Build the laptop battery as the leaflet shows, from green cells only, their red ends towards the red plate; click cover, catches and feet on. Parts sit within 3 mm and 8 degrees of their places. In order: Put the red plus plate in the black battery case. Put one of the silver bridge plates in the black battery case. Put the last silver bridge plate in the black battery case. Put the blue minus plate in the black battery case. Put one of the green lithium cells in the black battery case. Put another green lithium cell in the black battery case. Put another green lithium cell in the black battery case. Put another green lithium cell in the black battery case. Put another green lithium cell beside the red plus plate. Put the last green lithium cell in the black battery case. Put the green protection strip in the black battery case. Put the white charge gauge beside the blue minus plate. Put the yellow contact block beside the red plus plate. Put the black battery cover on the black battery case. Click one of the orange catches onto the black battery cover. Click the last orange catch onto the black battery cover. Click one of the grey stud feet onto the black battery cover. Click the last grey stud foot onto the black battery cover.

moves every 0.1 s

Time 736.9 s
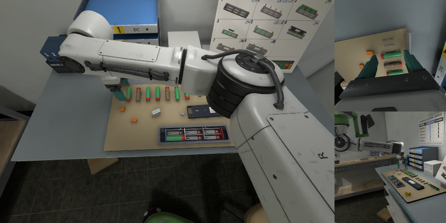C565 R456607324500600500496500600073e532547284 E518565

R500511500
R500514500
R500513500
R500508499
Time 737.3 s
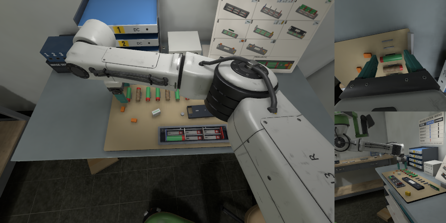C565 R456613324500600500496500600073e532550284 E518565

hold
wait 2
R500500500500500500489
hold
hold
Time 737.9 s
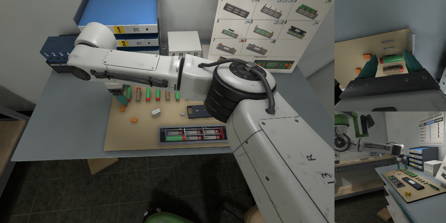C565 R456613324500600500496500600072e532550283 E518565

hold
hold
hold
R500495500
R500486500
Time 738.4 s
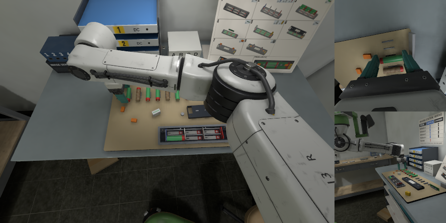C565 R456613323500600500496500600065e532550284 E518565

R504478497500497500500
R509472492500492500500e515485504
R518475484499485500500e527487503
R528485476498478500500e536493501
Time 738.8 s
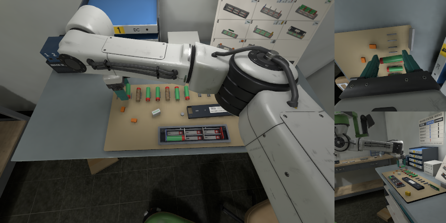C565 R460603320500600500484500599065e538545285 E518565

R534495470498473499500
R535498470498471499500
R534500471498470499500
R532500473498471499500e533498494
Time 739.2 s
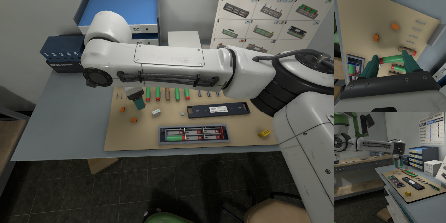C565 R474601308501600498446502584065e555545283 E518565

R531500473498471499500e532496493
R531500473498471498500e531496492
R531500474498471498500e530496491
R531500473499471498500e529496490
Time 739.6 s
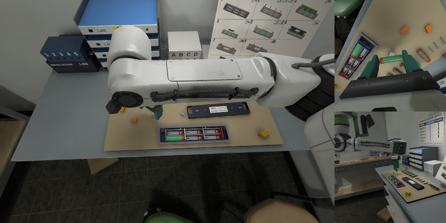C565 R487601297504600498416505554065e569544280 E518565

R533500472499471498500e531496488
R534500471499471498500e531494487
R533502473499473498500
R530505475499477498500
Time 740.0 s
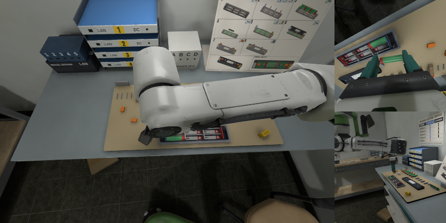C565 R501601285507600500401507515065e582542274 E518565

R522509481499483499500
R512512489500490499500
R505511495500495499500
hold
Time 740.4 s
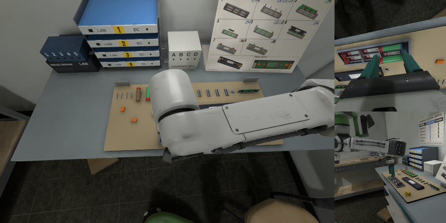C565 R507606279509600501400509497065e588544270 E518565

hold
hold
R500500500
R501502501
R500503500
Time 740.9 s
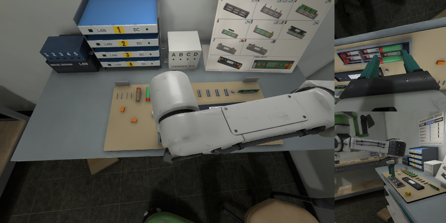C565 R508607279509600501400509497065e588544270 E518565

R500504500
R499503500
R499501500
R498501499500500502500
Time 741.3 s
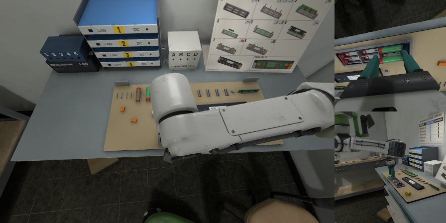C565 R507608279509600500400509497065e587545270 E518565

R499503500500500506500
R501504500500500507500
R502504500500500505500
R501504500
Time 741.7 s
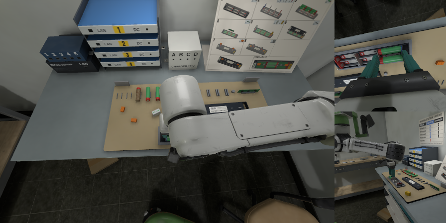C565 R507610279501600500400501497065e592548266 E518565

R500504500
R500503499
hold
hold
